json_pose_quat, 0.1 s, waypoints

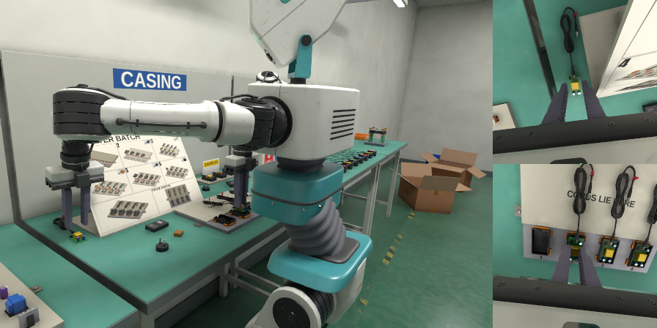R 261 -28 856, 0 0 -100, 0 -100 0, 17. L 510 392 850, 14 -1 -99, -7 -100 0, 30. Base. Camera -324 782 1227, 56 -80 -23, -81 -58 5
{"right": {"position": [0.261, -0.028, 0.856], "rotation": [0.001, 1.000, 0.001, -0.001], "gripper": 0.017}, "left": {"position": [0.510, 0.392, 0.850], "rotation": [0.001, 0.997, -0.035, 0.070], "gripper": 0.030}, "base": [0.000, 0.000, 0.000]}

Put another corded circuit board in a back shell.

{"right": {"position": [0.261, -0.028, 0.848], "rotation": [-0.002, 1.000, -0.001, 0.000], "gripper": 0.012}, "left": {"position": [0.510, 0.392, 0.829], "rotation": [0.001, 0.997, -0.038, 0.070]}, "base": [0.001, 0.000, 0.000]}
